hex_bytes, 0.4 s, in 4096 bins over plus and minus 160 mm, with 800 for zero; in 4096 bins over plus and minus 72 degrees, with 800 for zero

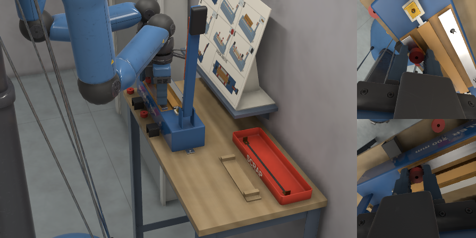R -46 877 1516, 0 100 0, -7 0 100, 24. L -89 876 1639, 0 100 0, 90 0 -44, 29. Base. Camera 974, 0 53 85, 100 0 0

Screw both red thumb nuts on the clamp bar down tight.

800800800800800800DBD800800800800800800DBD800800800
